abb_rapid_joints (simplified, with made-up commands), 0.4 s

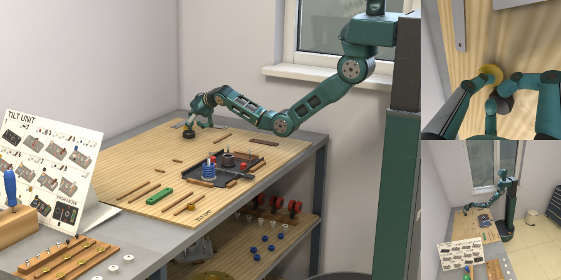R joints -1 40 72 -23 -46 -146, 756 -23 820, 51 -1 -86, -78 40 -48, 10, tips 0 0 153, 17 10 113, -17 10 113. Torso joints 520. Base. Camera -613 2077 1629, 49 -81 -33, -85 -52 0
MoveAbsJ [-0.9,40.3,72.2,-22.9,-46.5,-145.6], v10, fine, tool0;
g_MoveTo 10.0;
Set_thumb [0.0,-0.1,152.5];
Set_index [17.2,9.9,112.7];
Set_middle [-17.3,10.0,112.8];
Set_torso [519.5];
Set_base [0.0,0.0,0.0];

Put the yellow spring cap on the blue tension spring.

MoveAbsJ [1.4,35.3,84.5,-19.6,-57.8,-150.8], v150, fine, tool0;
g_MoveTo 11.9;
Set_thumb [0.0,3.0,150.9];
Set_index [17.5,9.9,112.9];
Set_middle [-17.6,10.0,113.0];
